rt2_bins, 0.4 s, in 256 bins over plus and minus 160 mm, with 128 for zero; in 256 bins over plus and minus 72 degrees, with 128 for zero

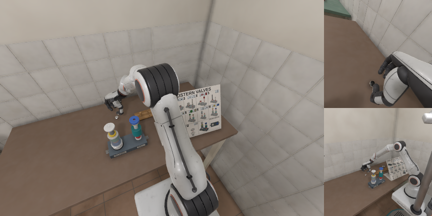R 715 181 62, -9 13 -99, 83 56 0, 23, tips 23 34 156, 24 95 157, 9 62 106, -14 57 94, -30 55 84. Base. Camera 17 125 737, 64 -28 -71, -40 -92 0

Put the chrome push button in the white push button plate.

0 128 129 116 120 122 135 216 128 127 126 128 127 127 128 127 128 128 127 128 128 128 129 128 128 128
